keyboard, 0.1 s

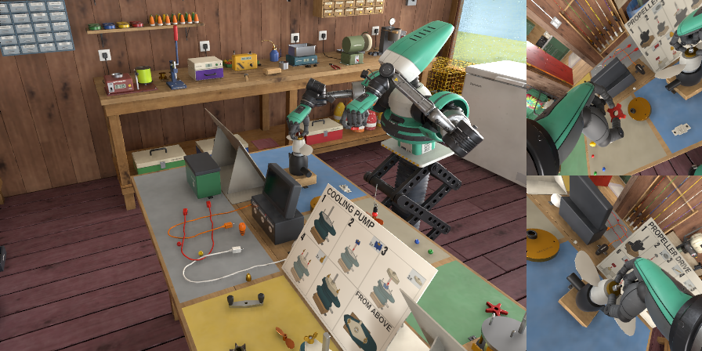R 138 642 1554, 0 100 0, -76 0 -65, 14, tips 17 26 107, 17 66 108, 6 44 63, -10 43 56, -22 41 51. L 316 529 1364, 1 100 1, 92 -1 38, 11, tips 17 -28 107, 18 -63 108, 6 -45 63, -10 -43 56, -22 -42 51. Base. Camera 1657, -1 46 89, 100 1 0

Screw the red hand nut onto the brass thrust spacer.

R> z2 thumb 0 -2 0 index 0 2 0 L> x11
